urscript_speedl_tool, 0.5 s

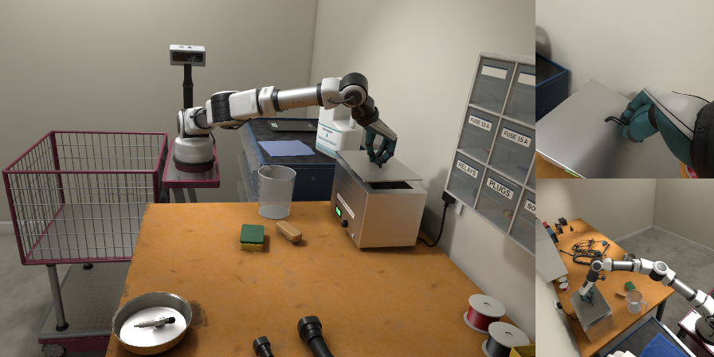R 341 373 1098, -2 99 12, 99 0 16, 0, tips 15 42 123, 22 52 125, 4 50 123, -12 49 121. Camera 1463, 2 38 92, 100 -6 0

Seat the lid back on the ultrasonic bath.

speedl(in_tool([-0.005, 0.026, 0.028, 0.06, 0.04, -0.06]), a=5)
rq_move(255)
set_thumb([0.004, 0.003, 0.000])
set_index([0.000, 0.000, 0.000])
set_middle([0.000, 0.000, 0.000])
set_ring([0.001, -0.003, -0.003])
